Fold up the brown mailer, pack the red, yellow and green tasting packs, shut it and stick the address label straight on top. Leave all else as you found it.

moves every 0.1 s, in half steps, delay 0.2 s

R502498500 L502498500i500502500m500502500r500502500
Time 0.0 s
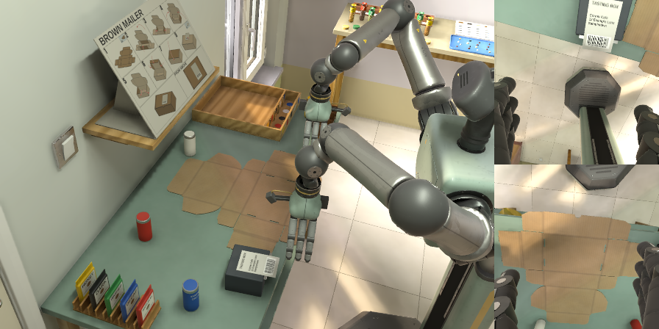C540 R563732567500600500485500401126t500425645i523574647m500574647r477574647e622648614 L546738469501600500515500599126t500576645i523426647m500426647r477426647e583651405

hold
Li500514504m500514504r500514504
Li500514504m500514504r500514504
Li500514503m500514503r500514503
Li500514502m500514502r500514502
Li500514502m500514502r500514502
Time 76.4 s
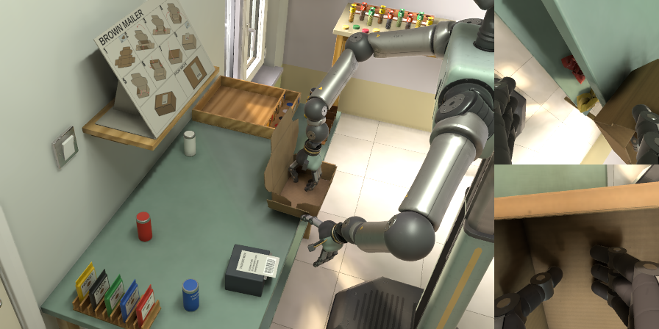C540 R564801595491599504592510462031t500475645i523524647m500524647r477524647e606691644 L568794518466577554459436565126t500574645i523426647m500426647r477426647e592687423

Rm500499501 L500500502t500503499
hold
hold
L500500504t500502499
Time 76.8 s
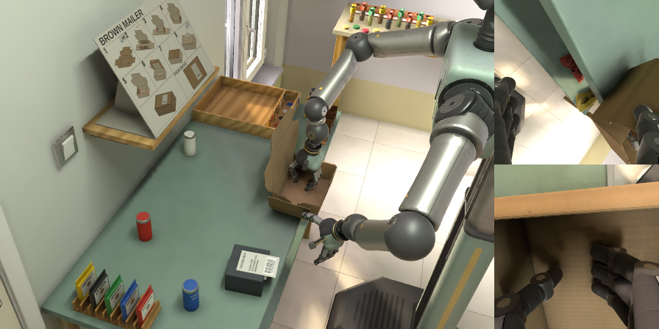C540 R564801594491599504592510462031t500475645i523524647m500524647r477524647e606691644 L568794518466577554459436565126t500575645i523426647m500426647r477426647e592687423

L499500506
hold
hold
hold
L491492505496514504500t500496500i500504500m500503500r500503500
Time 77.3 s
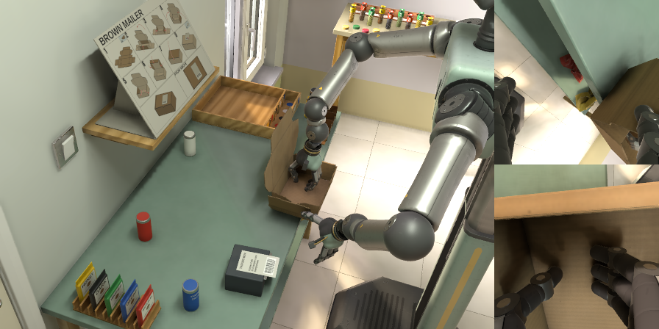C540 R564801594491599504592510462031t500475645i523524646m500524646r477524646e606691644 L568794519466577554459436565126t500576645i523426647m500426647r477426647e592687423

L483484510489526509500t500492500i500507500m500507500r500507500
L477480512485530513500t500490500i500509500m500510500r500510500e483482504
L478480514485532513500t500490500i500510500m500510500r500510500
L478480516487532513500t500491500i500510500m500510500r500510500
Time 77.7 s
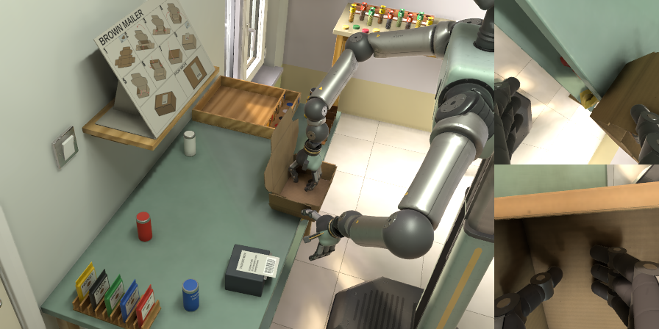C540 R564801594491599504592510462031t500475645i523523646m500524646r477524646e606691644 L565792520469578554471438572121t500570645i523432647m500432647r477432647e591686423

L480480518487530513500t500493500i500511500m500510500r500510500
L480480522485530513500t500494499i500511499m500510499r500510499
Ri500506503 L479480528485530513500t500494499i500511499m500510499r500510499
L481480530485530513500t500494500i500504500m500504500r500504500
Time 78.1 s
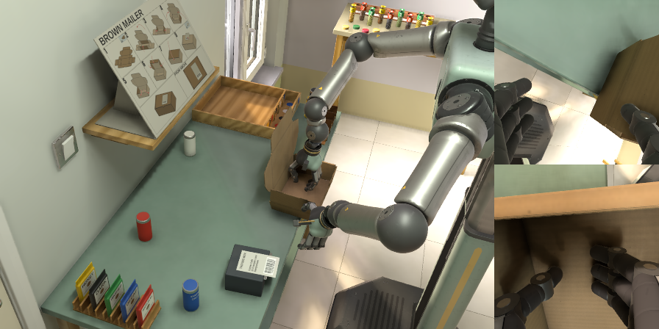C540 R564801594491599504592510462031t500475645i523523646m500524646r477524646e606691644 L561787523474581553495444583097t500559646i523445647m500444647r477444647e588683424

L483480532485530513500t500493500i500504500m500504500r500504500
L484480535487532513500t500493500i500503500m500504500r500504500
L484480535487530513500t500499500i500505500m500505500r500505500
L483478545487530513500t500491500i500509500m500510500r500510500
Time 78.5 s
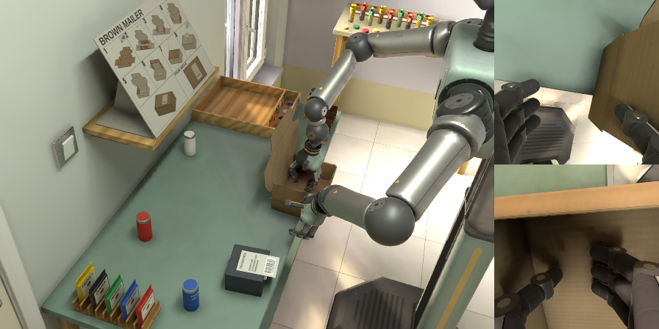C540 R564801594491599504592510462031t500475645i523523647m500524646r477524646e606691644 L557783530477584550520454586082t500551645i523452646m500451647r477451647e582683429

Ri500507502 L482478555488528515500t500482499i500512500m500513500r500513500
L484482561490522515500m500510500r500510500
L486490563494516516500t500505499i500494500m500494500r500494500e459508552
L485502565501508514500t500514500
